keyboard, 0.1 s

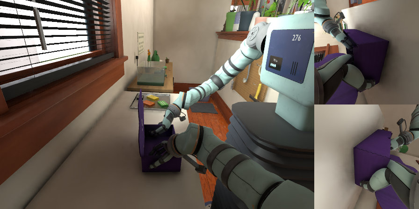R -11 396 621, -81 58 5, -6 0 -100, 5, tips 11 30 104, 18 47 104, 4 49 104. L -7 394 431, -68 73 -10, 4 -10 -99, 22, tips 12 -22 104, 17 -55 104, 4 -57 104. Base. Camera 424, 1 40 92, 100 -2 0

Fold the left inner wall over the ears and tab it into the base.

R> x5 L> s1 i2 x18 thumb 0 -1 -1 index 0 1 -1
